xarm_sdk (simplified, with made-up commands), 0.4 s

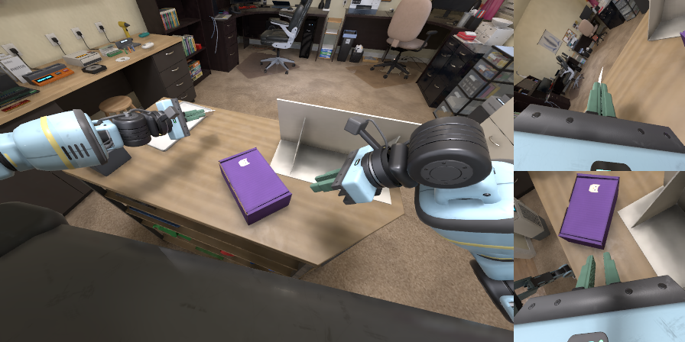R 414 -78 175, 23 53 -82, 91 -42 -1, 17. L 628 311 175, 86 -45 -24, -40 -29 -87, 0. Base. Head 12 51. Camera 160 16 502, 62 13 -78, 21 -98 0
right.set_servo_cartesian([413.7, -78.3, 175.0, -179.4, -35.3, 65.1])
right.set_gripper_position(130)
left.set_servo_cartesian([628.1, 310.6, 174.7, -105.7, -25.7, -110.9])
left.set_gripper_position(3)
base.move(0.0, 0.0, 0.0)
head.move(12.0, 50.9)

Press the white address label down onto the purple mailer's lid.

right.set_servo_cartesian([413.7, -78.4, 174.9, -179.4, -35.3, 65.0])
left.set_servo_cartesian([580.0, 231.1, 169.6, -105.5, -25.5, -144.8])
left.set_gripper_position(0)
base.move(0.0, 0.1, 0.0)
